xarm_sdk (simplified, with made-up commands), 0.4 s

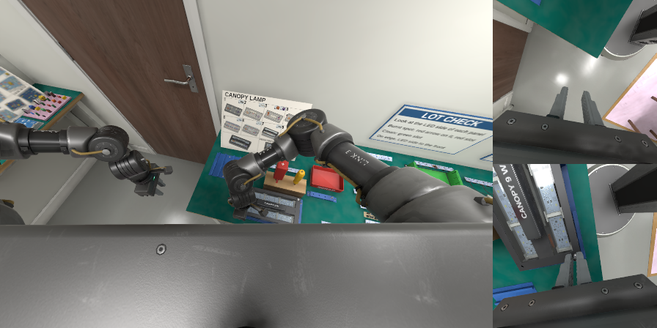R 283 13 61, 0 0 -100, -97 25 0, 8. L 352 350 141, 0 0 -100, -100 -1 0, 27. Base. Camera 116 0 780, 48 0 -88, 0 -100 0
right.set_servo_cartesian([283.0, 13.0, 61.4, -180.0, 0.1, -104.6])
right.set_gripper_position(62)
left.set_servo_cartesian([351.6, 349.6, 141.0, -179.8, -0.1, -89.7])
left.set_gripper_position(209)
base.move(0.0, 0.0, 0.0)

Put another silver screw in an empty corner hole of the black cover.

right.set_servo_cartesian([282.4, 13.8, 58.0, -180.1, 0.0, -104.7])
right.set_gripper_position(0)
left.set_servo_cartesian([351.5, 349.3, 141.4, -179.8, -0.1, -89.7])
